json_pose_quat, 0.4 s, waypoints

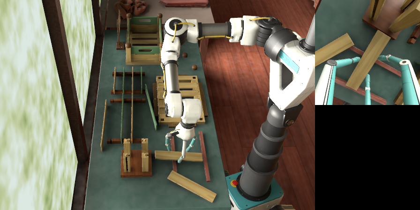R 477 -38 42, 10 -4 -99, -33 -94 0, 66, tips 0 -33 200, 36 22 199, -37 22 199. Base. Camera 949 829 1328, -27 -65 -71, -93 36 2
{"arm": {"position": [0.477, -0.038, 0.042], "rotation": [0.010, 0.984, -0.168, 0.051], "gripper": 0.066, "thumb": [0.000, -0.033, 0.200], "index": [0.036, 0.022, 0.199], "middle": [-0.037, 0.022, 0.199]}, "base": [0.000, 0.000, 0.000]}

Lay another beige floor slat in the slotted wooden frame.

{"arm": {"position": [0.407, -0.191, 0.076], "rotation": [0.003, 0.986, -0.165, 0.026], "gripper": 0.063, "thumb": [0.000, -0.031, 0.199], "index": [0.036, 0.020, 0.199], "middle": [-0.037, 0.021, 0.199]}}
